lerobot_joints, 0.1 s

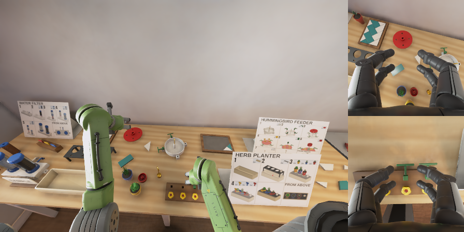R joints -16 -49 64 100 129 129 -115, 370 -137 83, 22 -2 -98, -11 -99 0, 46, tips 18 -31 147, 18 30 147, -18 31 146, -18 -31 146. L joints 7 -26 96 67 41 -120 132, 569 258 330, 64 8 -77, 14 -99 1, 46, tips 18 31 147, 18 -31 147, -18 -33 147, -18 33 147. Torso joints 791. Base. Camera 117 -4 767, 76 -4 -65, -5 -100 0
{"right_j1.pos": -15.8, "right_j2.pos": -49.4, "right_j3.pos": 64.3, "right_j4.pos": 99.7, "right_j5.pos": 128.9, "right_j6.pos": 128.9, "right_j7.pos": -115.4, "right_grip.pos": 36, "right_thumb_x.pos": 18.4, "right_thumb_y.pos": -31.1, "right_thumb_z.pos": 146.8, "right_index_x.pos": 18.4, "right_index_y.pos": 30.5, "right_index_z.pos": 146.7, "right_middle_x.pos": -18.4, "right_middle_y.pos": 31.3, "right_middle_z.pos": 146.4, "right_ring_x.pos": -18.4, "right_ring_y.pos": -30.9, "right_ring_z.pos": 146.3, "left_j1.pos": 6.9, "left_j2.pos": -26.1, "left_j3.pos": 96.3, "left_j4.pos": 67.3, "left_j5.pos": 40.7, "left_j6.pos": -120.2, "left_j7.pos": 131.8, "left_grip.pos": 37, "left_thumb_x.pos": 18.4, "left_thumb_y.pos": 30.9, "left_thumb_z.pos": 146.7, "left_index_x.pos": 18.4, "left_index_y.pos": -31.2, "left_index_z.pos": 146.7, "left_middle_x.pos": -18.4, "left_middle_y.pos": -32.5, "left_middle_z.pos": 146.6, "left_ring_x.pos": -18.4, "left_ring_y.pos": 32.9, "left_ring_z.pos": 146.6, "t1.pos": 790.6, "forward.pos": 0.0, "left.pos": 0.0, "turn_left.pos": 0.0}

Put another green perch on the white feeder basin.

{"right_j1.pos": -15.8, "right_j2.pos": -49.2, "right_j3.pos": 63.8, "right_j4.pos": 99.7, "right_j5.pos": 129.2, "right_j6.pos": 128.5, "right_j7.pos": -115.1, "right_grip.pos": 36, "right_thumb_x.pos": 18.4, "right_thumb_y.pos": -31.2, "right_thumb_z.pos": 146.8, "right_index_x.pos": 18.4, "right_index_y.pos": 30.2, "right_index_z.pos": 146.7, "right_middle_x.pos": -18.4, "right_middle_y.pos": 31.2, "right_middle_z.pos": 146.4, "right_ring_x.pos": -18.4, "right_ring_y.pos": -30.6, "right_ring_z.pos": 146.3, "left_j1.pos": 6.9, "left_j2.pos": -26.1, "left_j3.pos": 96.3, "left_j4.pos": 67.3, "left_j5.pos": 40.7, "left_j6.pos": -120.2, "left_j7.pos": 131.8, "left_grip.pos": 36, "left_thumb_x.pos": 18.4, "left_thumb_y.pos": 30.8, "left_thumb_z.pos": 146.7, "left_index_x.pos": 18.4, "left_index_y.pos": -31.1, "left_index_z.pos": 146.7, "left_middle_x.pos": -18.4, "left_middle_y.pos": -32.1, "left_middle_z.pos": 147.2, "left_ring_x.pos": -18.4, "left_ring_y.pos": 32.8, "left_ring_z.pos": 146.1, "t1.pos": 790.5, "forward.pos": 0.1, "left.pos": 0.1, "turn_left.pos": 0.0}
